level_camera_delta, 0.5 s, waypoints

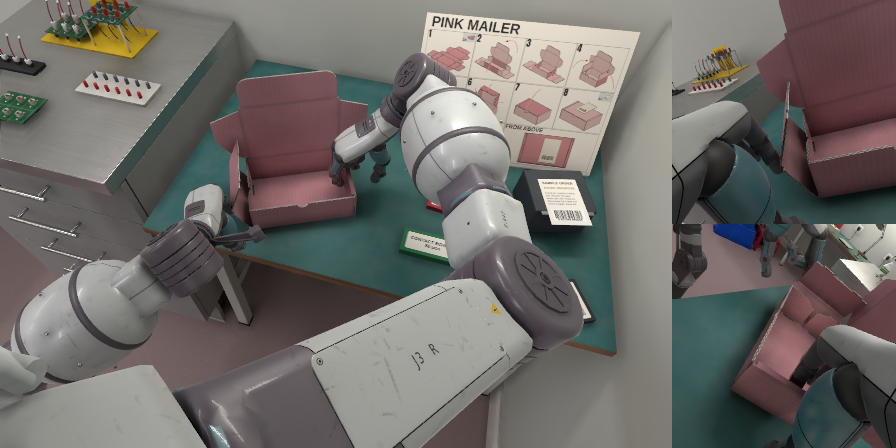R 45 693 608, 2 100 8, -99 3 -12, 34, tips 21 20 154, 21 96 154, 9 54 93. L -201 680 475, 16 94 30, 40 22 -89, 35, tips 22 -20 153, 21 -97 155, 9 -54 93. Base. Camera 740, 0 82 58, 100 0 0

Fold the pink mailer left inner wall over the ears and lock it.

R502519499497501497501t500500500i500499500m499503507 L533492519517480527499t500500500i501502499m500500500 B500500500
